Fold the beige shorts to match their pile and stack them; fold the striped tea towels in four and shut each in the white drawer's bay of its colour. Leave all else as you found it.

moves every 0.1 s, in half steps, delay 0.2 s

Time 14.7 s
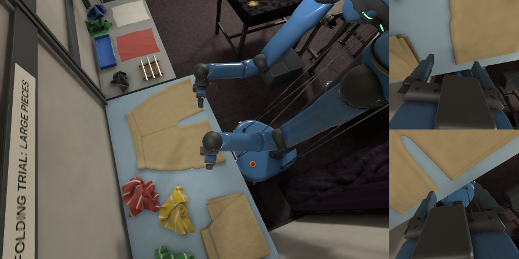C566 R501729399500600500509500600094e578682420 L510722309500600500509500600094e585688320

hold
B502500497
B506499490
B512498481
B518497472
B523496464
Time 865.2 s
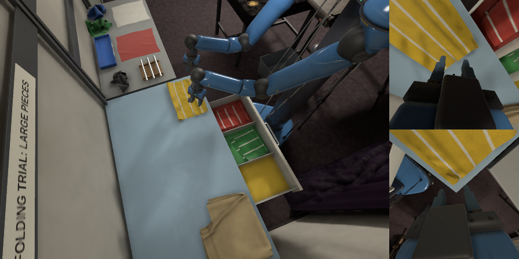C566 R487737459498600500405498532046e565694472 L493736399494600498582504443041e575685385

R500494500500536500500 L484492509499508503500
R502494499498536501500 L483492507498506501500
R501496497498536501500 L483492507498506501500
R499496498498536501504 L483494507500506500503
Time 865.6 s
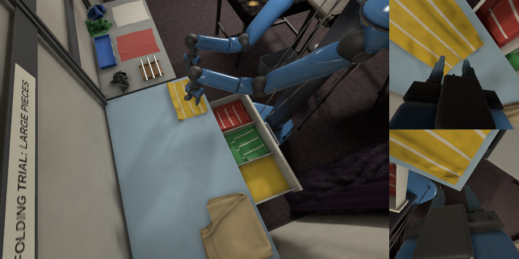C566 R487736459497600500418498557050e566694472 L489735400493600498579504439044e572683386

R500494500498534501500 L485496506500506500500
R502496499498534501500 L484494504499506503500
R502496499497536499500 L485494506499506503500
R502496499499536498504 L485494506498506501503
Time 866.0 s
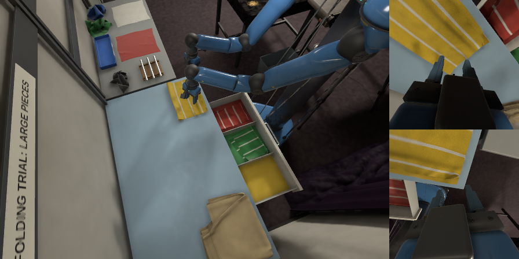C566 R487735458496600499437498577054e566694472 L485733402493600497576504435047e568679387

R500496500500536500500 L487494505500506500500
R499496498498536501500 L487496505500506500500
R501496497498536501500 L486494503498506501500
R502496499498536501500 L487494505
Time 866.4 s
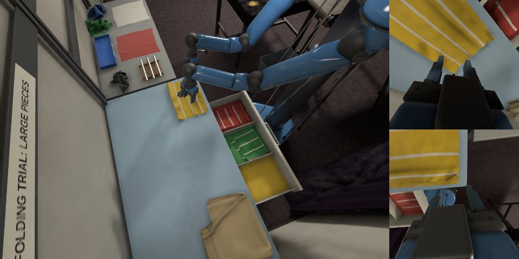C566 R487734458496600499461499592058e566694472 L482732403492600497573504431050e565676388

R502496499497536499500 L487496505500504500500
R500496500497536499500 L487496505501506502500
R499496498498536501500 L488496504501506502500
R499496498498534501500 L488496504498504501500
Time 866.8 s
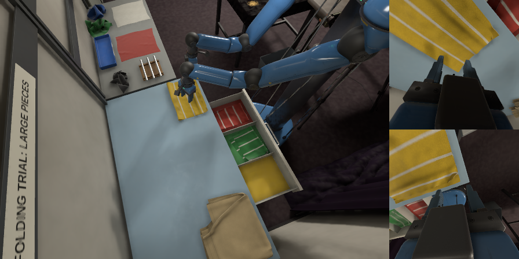C566 R487733458496600499492501600058e566694472 L478732404491600497569504428050e562672389

R502496499498534501500 L488496502498504501500
R500498500497536499500 L488496504500504500500
R500498500497536499500 L488496504500504500500
R500498500498534501500 L490496503500504500500
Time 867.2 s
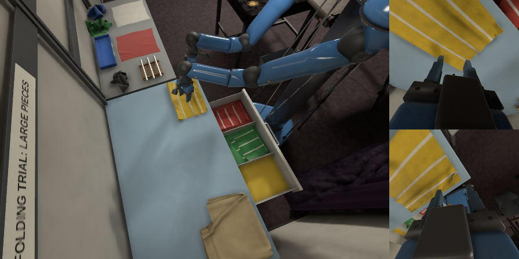C566 R487733458495600498516502599058e566694472 L476731405491599497567504426050e560670389

R502498499500530500500 L492498502500504500500
R502498499500526500500 L492498502498504501500
R500498500498520501500 L496498500
R500498500498512501500 L496498502500502500500
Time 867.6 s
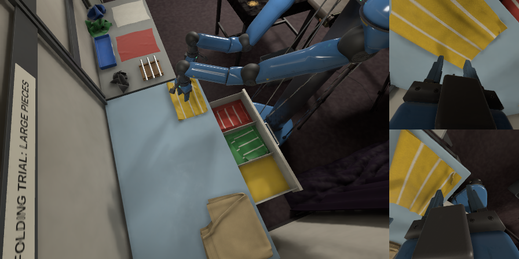C566 R487732458495600499540503592058e566694472 L474730405491600497565503424050e557666390

L498498501
hold
hold
R501500497
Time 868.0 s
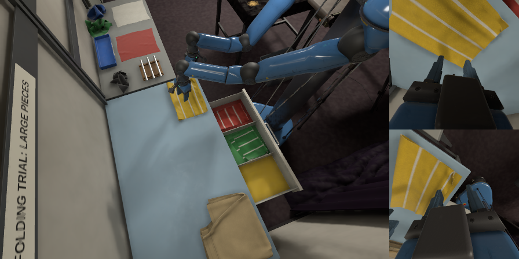C566 R487732458494600498547504588058e566694472 L473730405491599496564503423050e556665390

L501500497 B500500499
R500500496 L502500495 B500500498
R500498491 L502498492500498500500 B500500496
R499498489500498500500 L502498487 B500500495
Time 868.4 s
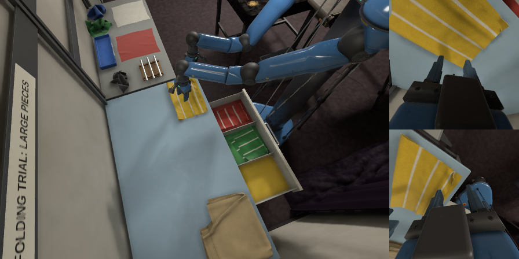C566 R487732457494600498547504588058e566694472 L473730405491599496564503423050e557665390

R500500487500496500500 L504500482500498500500 B501499494
R499500482500496500500 L505500479500496500500 B501499492
R498500479500496500500 L505500479500496500500 B501500490
R497498477500496500500 L506500477500496500500 B500500489
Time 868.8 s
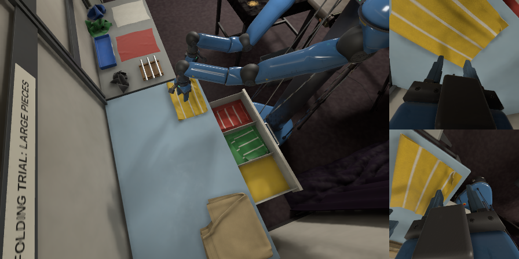C566 R487732457494600498547504588058e566694472 L473730405490599497564503423050e557667390

R497498474500496500500 L509500470500494500500 B501499488
R497498470500494500500 L509500466500494500500 B501499487
R498500467500494500500 L506498465500494500500 B501499485
R497500465500494500500 L508500464500494500500 B501499484
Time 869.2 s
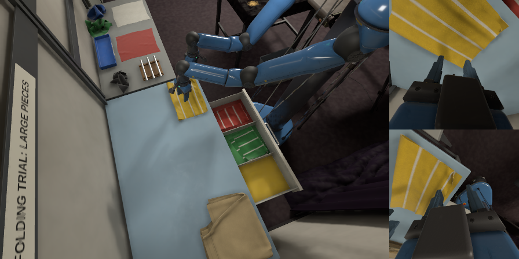C566 R487732457494600499547504588058e566693473 L473730405490599497564504423050e557670390

R496498463500494500500 L509500461500494500500 B501499483
R495498462500492500500 L511500458500492500500 B501500482
R498500458500492500500 L511500453500492500500 B501499481
R497500456498492501500 L510500451500492500500 B501499480
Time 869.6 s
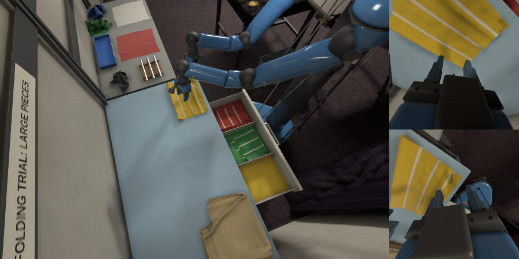C566 R487732457495600499547503588058e566691474 L473730405490599497564504423050e557675390

R497500456498492501500 L511500453500492500500 B501499479
R497498456500492500500 L510500451498492501500 B502499479
R495498453500492500500 L511498449497492499500 B502499478
R494500451500490500500 L513500448499490498500 B501499477
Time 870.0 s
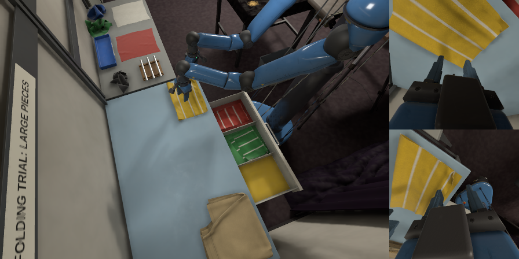C566 R487732457494600499547504588058e567690474 L473730405490599497564504423050e557678390

R496500450500490500500 L512500446500490500500 B501499477
R496498447500490500500 L513500445500492500500 B502499477
R497498449500492500500 L512498443500492500500 B502499476
R495498448498492501500 L512500443500490500500 B501498476
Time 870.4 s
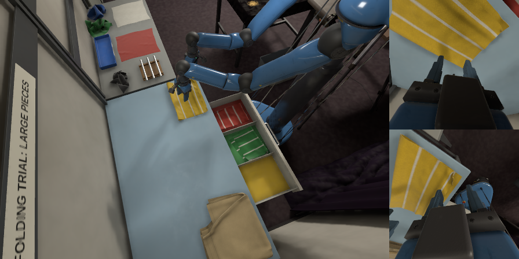C566 R487732457495600499547503588058e567688475 L473730405490599496564504423050e557682391

R495500448498490501500 L512500443500490500500 B501498476
R496500450500490500500 L513500445500490500500 B502499476
R496498447500490500500 L513498445500490500500 B502499476
R495498448500490500500 L512500443499490498500 B501499476
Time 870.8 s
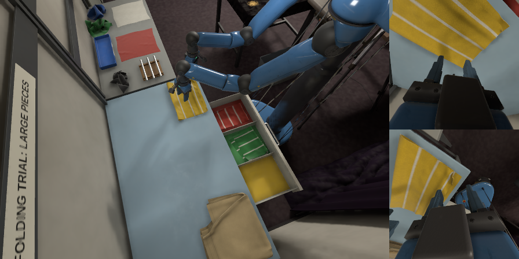C566 R487733458494600499547504588058e567686476 L473730406490599497564504423050e556686392

R496500450500490500500 L512500443499490498500 B501499476
R496498450498492501500 L513500445500492500500 B502499477
R496498450498492501500 L513500448500492500500 B502499478
R495500453500490500500 L509500450498492501500 B501499478
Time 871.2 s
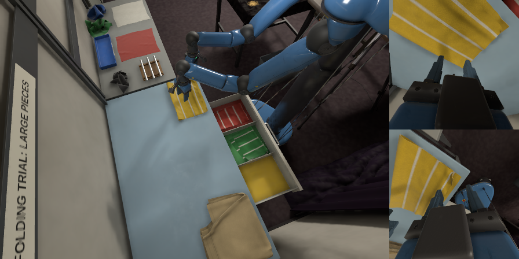C566 R487732458495600499547503588058e568683476 L473730406490599497564504423050e556689393

R496500454500490500500 L509500450498492501500 B501499478
R497498456500492500500 L512498450500492500500 B502499479
R497498456500492500500 L511498453500492500500 B502499480
R496500459500494500500 L510500456499492498500 B501499481
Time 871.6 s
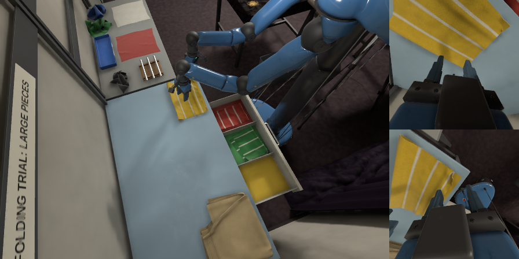C566 R487732458495600499547504588058e568680477 L473730406490599497563504423050e555691394

R497500461500494500500 L509500459499492498500 B501499482
R496498463498492501500 L509500459500492500500 B501499483
R497498465498492501500 L510500463500494500500 B501499484
R497498470500494500500 L507500467500494500500 B501499485
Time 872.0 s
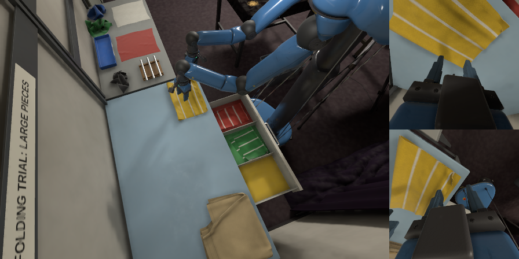C566 R487732458495600499547504588058e568677477 L473730406490599497564504423050e555693396

R498500471500496500500 L506498469500494500500 B501499486
R496500472500496500500 L507498471500496500500 B501499488
R498500476500496500500 L506500474498496501500 B501500489
R498498479500496500500 L504500478498496501500 B500500490
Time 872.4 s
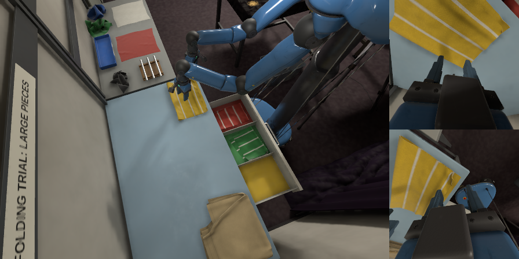C566 R487732458495600499548504588058e568675477 L473730407490599497563504423050e555694397

R498498483500496500500 L503500480500496500500 B500500492
R499498485 L505498484 B500499494
R501500488500498500500 L502498487500498500500 B501499494
R501500493 L502500492 B500500496
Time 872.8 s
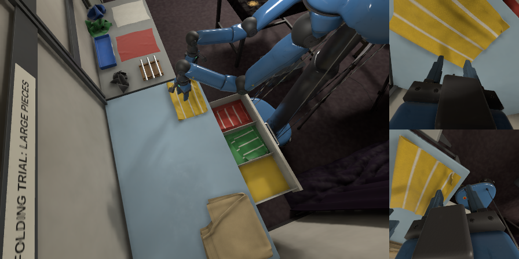C566 R487732458495600499547504588058e568673477 L473730406490599497564504423050e555695398

B500500498
L501500497
hold
hold
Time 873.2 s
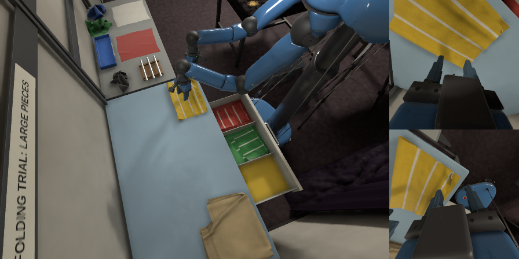C566 R487732459495600499548504588058e568673477 L473730407490599497563504423050e555695398

R500500500
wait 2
R500500500 L500500500
R500510500e500510500 L500510500e500510500
R500526500e500528500 L500526500e500526500
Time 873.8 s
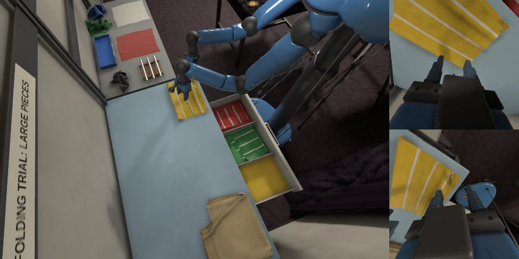C566 R487732459495600499548504588058e568673477 L473730407490599497563504423050e555695399

R500540500e500540500 L502540499e500540500
R500546500e500544500 L500546500e502544499
R500544500e500542500 L500546500e502542499
R500538500e500540500 L500538500e500540500
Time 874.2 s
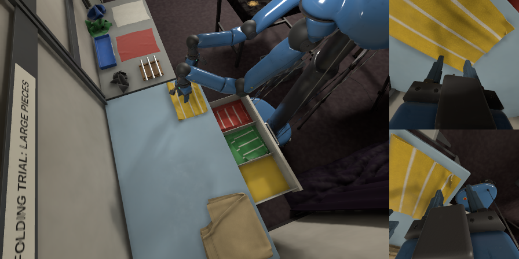C566 R487739459495600499548504588058e568678477 L473737406490599497563504423050e555700398

R502522499e500532500 L502522499e498530501
hold
L500498500
hold
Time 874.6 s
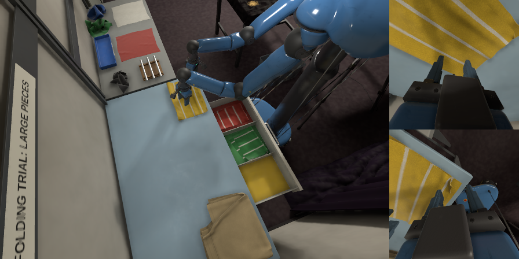C566 R487746458495600499548504588058e568686477 L473744406490599497563504423050e555709398

hold
hold
L491500516499504498500
R500502500 L478498535501510497497
R500502500499500498500 L464496556501514497500
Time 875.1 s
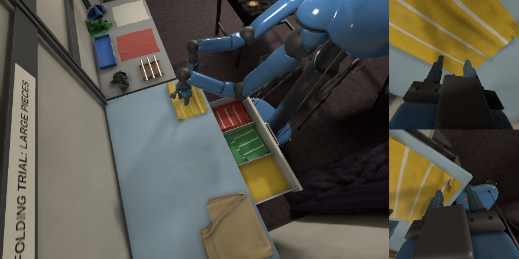C566 R487746458495600499548504588058e568687477 L473744407490599497563503422050e554708399

L456498569500518496500
R498500501501498497500 L455498577499522494500
L454498579502522495500
R502498499501500497500 L457500580502522495500
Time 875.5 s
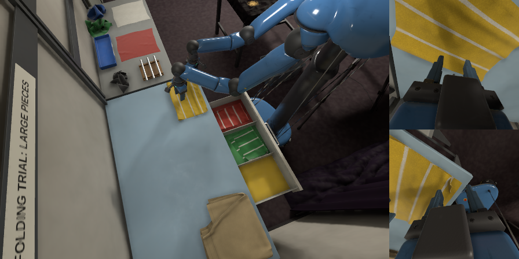C566 R487746458495600498548504588058e568686477 L466744418493600497555502416050e546704403

R504500498500500496500 L459502579502522495500
R502500499500500496500 L464504576503520496500
R500500500503500496500 L469504569503518496500
L477502551504514498500
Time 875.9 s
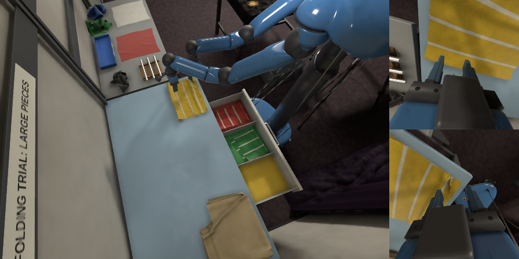C566 R487746458498600499547502588058e566684477 L456744435498600498540499408047e533692412

R502498499 L485500531502508499500
L493502513
hold
L500498500
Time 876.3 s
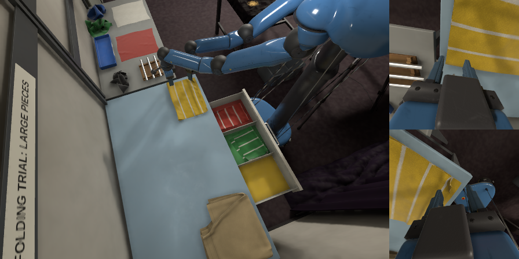C566 R487747458500600500547500588058e565683476 L450745447501600500530499405047e525680419

hold
L500500500
R500504500 L500506500
R500508500 L500510500
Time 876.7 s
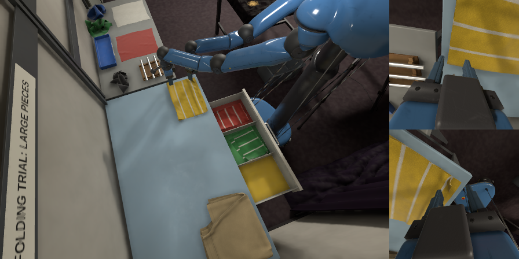C566 R487746458500600500547500588058e565683476 L450745447500600500530500404047e524679419

R500512500 L500514500
R500516500499500498500 L500518500501502502500
R500518500 L500518500
R500516500 L502520499
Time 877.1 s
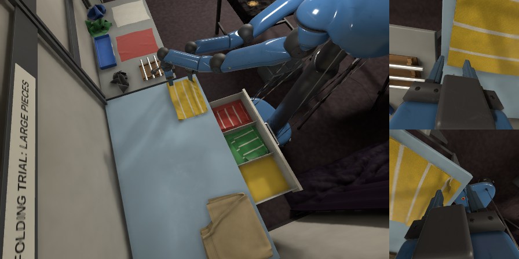C566 R487748458500600500547500588058e565682476 L450747447500600500530500405047e524679420

R500514500 L499518498
R500516500 L499518498
R499514498 L500516500
R500512500 L500514500
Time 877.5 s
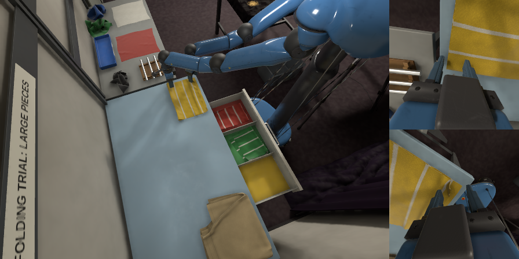C566 R487752458501600500547500588058e564681476 L450752447500600500529500404047e524678420

R500508500 L500508500
R500504500 L500504500
hold
L500500500
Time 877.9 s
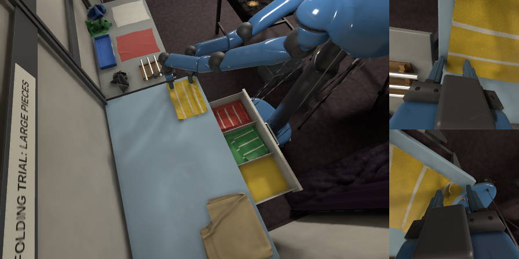C566 R487755458501600500547500588058e563680476 L450755447500600500529500404047e523676420

hold
hold
hold
R500502500 L501502502
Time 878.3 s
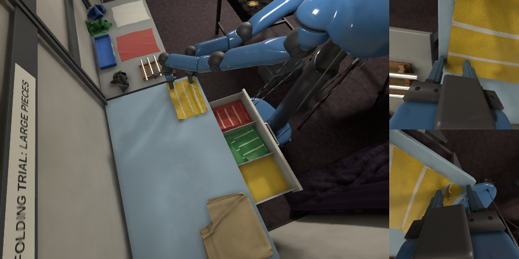C566 R487755458501600500547500588058e563679476 L449755447499600500529500404047e522676420

R502504499 L501504502
R500504500 L500506500
R500504500 L500506500
R500506500 L502506499
R500508500500500500495 L502508499502500499496
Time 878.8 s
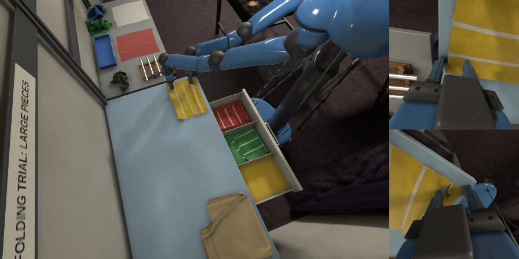C566 R487756458501600500547500588058e563679476 L449756447499600500529500404047e522675420

hold
R499508503502500499490 L502508499500500500493
L504508498
R499506503502500499493 L504508498502500499489
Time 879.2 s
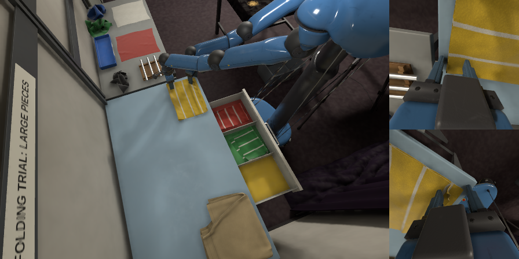C566 R487756458500600499547501588058e562679476 L450756447499600500529501404047e521674420

hold
R500506504501502497496 L503508501500500500494
R498506505 L504508500
R498506505502500499494 L503506501502500499497
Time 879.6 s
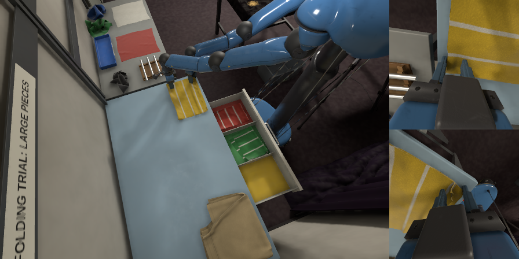C566 R486756458500600499547501588041e562678476 L450756447499600501529501404036e522676420

L504508500
R500506504502500499495 L503508501500500500495
L504506500
R500506504502500499494 L504506500502500499497
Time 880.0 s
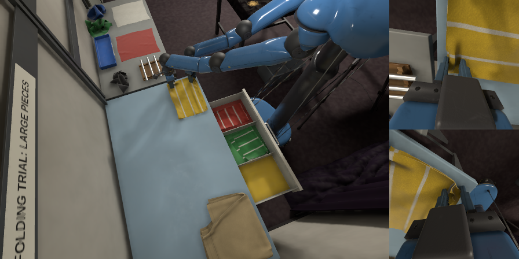C566 R486756458500600499547501588032e561676476 L450756447499600500529501404028e523677420

R497506504
R499508503502500499495 L503508501500500500495
R500506504
R500506504499500498494 L504508500499500498495
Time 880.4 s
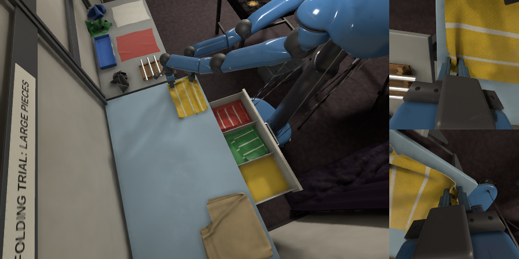C566 R485756458500600500547500588021e560675476 L451756447499600501529501404021e524679419

hold
R498506505 L504506498
R498506505 L505506497
R498506505 L505506497
